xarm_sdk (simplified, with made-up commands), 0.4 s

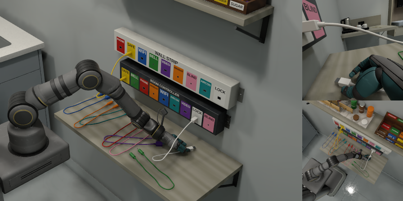R 549 -362 19, 74 -33 -59, -41 -91 0, 15, tips 13 20 104, 13 58 105, 5 36 63. Base. Camera -531 -1205 1139, 60 58 -55, 71 -70 3
arm.set_servo_cartesian([549.4, -361.8, 19.4, -179.7, -53.9, -24.5])
arm.set_gripper_position(154)
arm.move_thumb(12.6, 20.2, 104.3)
arm.move_index(12.9, 58.4, 105.3)
arm.move_middle(4.8, 36.3, 62.8)
base.move(0.0, 0.0, 0.0)

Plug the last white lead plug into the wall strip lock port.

arm.set_servo_cartesian([553.8, -365.0, 9.0, -179.6, -53.9, -24.8])
arm.set_gripper_position(151)
arm.move_thumb(12.6, 20.3, 104.3)
arm.move_index(12.7, 58.2, 105.3)
arm.move_middle(4.7, 36.3, 62.7)
